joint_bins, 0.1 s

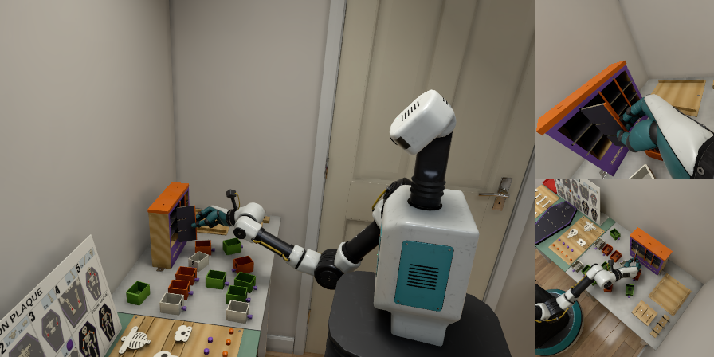R joints 29 7 85 -4 -42 83, 695 -283 139, 76 47 -44, 53 -85 1, 0, tips 15 39 124, 24 52 125, 6 52 125, -10 43 56, -22 42 51. Torso joints 315. Base. Camera 134 800 831, 25 -89 -39, -96 -29 5

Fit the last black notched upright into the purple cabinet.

129 127 126 126 130 129 0 128 128 128 128 128 128 128 128 128 128 128 128 128 128 128 128 128 128 128
